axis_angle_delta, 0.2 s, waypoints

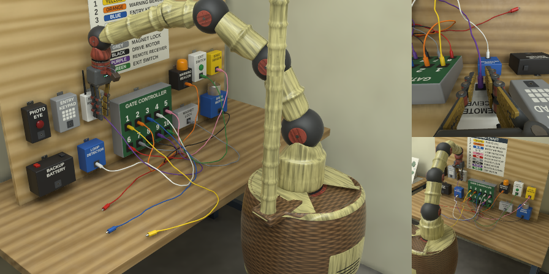R 676 352 1026, 10 3 -99, -21 98 0, 23. Base. Camera -887 1088 1733, 71 -55 -43, -61 -79 0

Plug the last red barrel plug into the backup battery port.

position: -1.2 -0.2 0.9; rotation: -0.02 0.03 1.00 3.0
base: 0.0 0.0 0.0
